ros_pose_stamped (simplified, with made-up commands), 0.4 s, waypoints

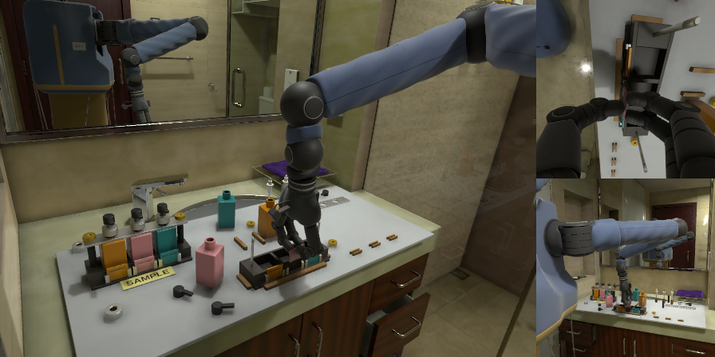R 650 -314 885, 9 -14 -99, 99 -13 11, 0, tips 0 -13 158, 15 9 160, -15 9 160. Base. Camera 192 242 1348, 67 -65 -37, -68 -73 6
pose: {position: {x: 0.6498, y: -0.3138, z: 0.8855}, orientation: {x: 0.750, y: 0.656, z: -0.013, w: 0.082}}
gripper: {position: 0.0000}
thumb: {thumb_x: 0.0000, thumb_y: -0.0128, thumb_z: 0.1580}
index: {index_x: 0.0152, index_y: 0.0086, index_z: 0.1600}
middle: {middle_x: -0.0152, middle_y: 0.0093, middle_z: 0.1596}
base: {forward: 0.0000, left: 0.0000, turn_left: 0.000}

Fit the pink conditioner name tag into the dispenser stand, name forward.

pose: {position: {x: 0.6501, y: -0.3143, z: 0.8821}, orientation: {x: 0.754, y: 0.652, z: -0.020, w: 0.076}}
thumb: {thumb_x: 0.0000, thumb_y: -0.0067, thumb_z: 0.1548}
index: {index_x: 0.0152, index_y: 0.0034, index_z: 0.1576}
middle: {middle_x: -0.0152, middle_y: 0.0046, middle_z: 0.1574}
